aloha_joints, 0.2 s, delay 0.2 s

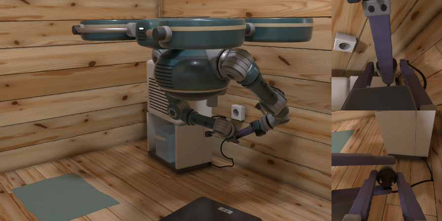R joints 49 8 -71 39 -61 68 -85, 320 64 261, -29 81 -51, 94 15 -30, 34. L joints 15 5 -81 88 -47 -102 36, 317 70 259, 80 40 -44, -17 -56 -81, 46. Torso joints 11. Camera -903 -1034 782, 58 78 -24, 80 -60 -1
[0.259, 0.082, -1.406, 1.540, -0.815, -1.783, 0.629, 0.58, 0.859, 0.134, -1.241, 0.679, -1.060, 1.185, -1.483, 0.43, 0.011]

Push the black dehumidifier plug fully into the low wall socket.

[0.254, 0.209, -1.474, 1.627, -0.851, -1.707, 0.695, 0.58, 0.859, 0.133, -1.241, 0.683, -1.060, 1.183, -1.479, 0.00, 0.011]
